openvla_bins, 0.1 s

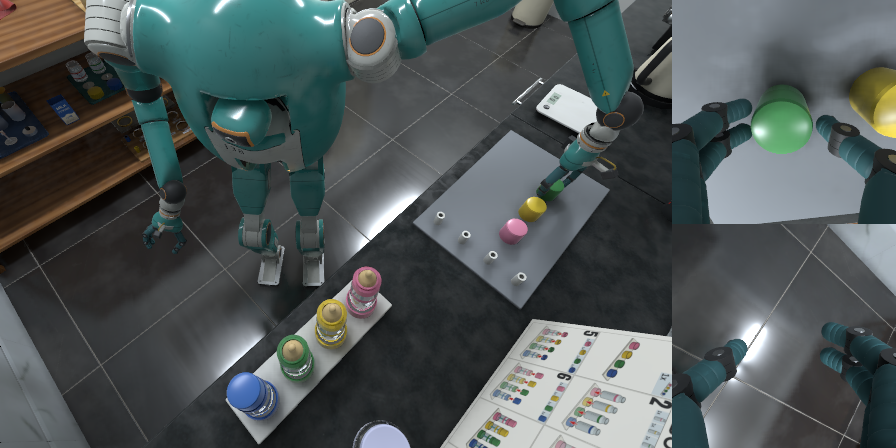R -579 75 1179, -40 73 55, -92 -32 -24, 61, tips 0 -40 146, 12 39 147, -12 38 147. L 543 -96 882, -2 52 85, -85 44 -29, 53, tips 0 36 145, 12 -34 147, -12 -34 147. Base. Camera 1536, 3 -51 -86

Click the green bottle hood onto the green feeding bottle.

128 128 128 128 128 128 125 128 128 128 128 128 128 128 128 128 128 128 128 128 128 128 95 128 125 128 128 131 128 128 132 128 128 128 128
